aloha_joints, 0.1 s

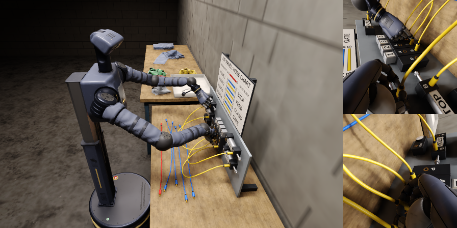R joints 61 22 -78 62 74 -35 -62, 687 -74 103, 53 -13 -84, 9 99 -10, 0, tips 15 36 106, 19 57 109, 6 46 62, -10 43 56, -22 42 51. L joints 55 34 -49 80 69 -52 -77, 697 161 246, 69 9 -72, -1 99 11, 2, tips 22 -35 107, 18 -58 107, 6 -45 63, -10 -43 55, -22 -42 50. Torso joints 784. Base. Camera 320 -1067 989, 7 84 -54, 100 -7 1
[0.959, 0.597, -0.862, 1.402, 1.204, -0.916, -1.343, 0.02, 0.022, -0.035, 0.107, 0.018, -0.058, 0.107, 0.006, -0.045, 0.063, -0.010, -0.043, 0.055, -0.022, -0.042, 0.050, 1.070, 0.383, -1.370, 1.082, 1.286, -0.618, -1.084, 0.00, 0.015, 0.036, 0.106, 0.019, 0.057, 0.109, 0.006, 0.046, 0.062, -0.010, 0.043, 0.056, -0.022, 0.042, 0.051, 0.784, 0.000, 0.000, 0.000]

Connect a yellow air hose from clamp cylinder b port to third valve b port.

[0.938, 0.620, -0.857, 1.444, 1.185, -0.908, -1.314, 0.03, 0.022, -0.033, 0.107, 0.018, -0.059, 0.107, 0.006, -0.045, 0.063, -0.010, -0.044, 0.055, -0.022, -0.043, 0.051, 1.073, 0.377, -1.367, 1.070, 1.292, -0.619, -1.091, 0.00, 0.020, 0.059, 0.091, 0.024, 0.034, 0.091, 0.006, 0.046, 0.062, -0.010, 0.043, 0.056, -0.021, 0.042, 0.051, 0.784, 0.000, 0.000, 0.000]
